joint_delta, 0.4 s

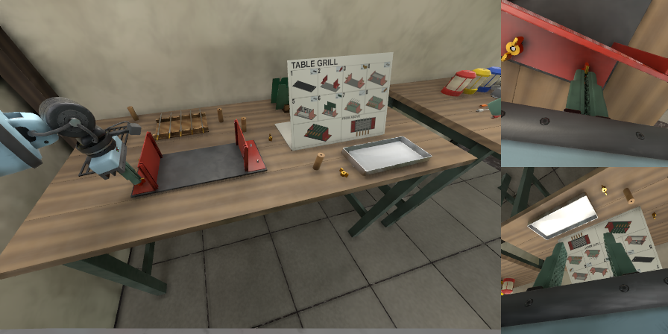R joints 150 75 -75 117 98 -104 43, 439 -384 313, 47 1 -88, -1 100 1, 50. L joints 125 61 -97 99 -83 80 -29, 531 339 40, 4 -15 -99, -91 -42 3, 3. Torso joints 343. Base. Head 0 47. Camera 215 0 424, 69 0 -73, 0 -100 0

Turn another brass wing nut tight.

L487501516501493505281497 B500500500 E499499
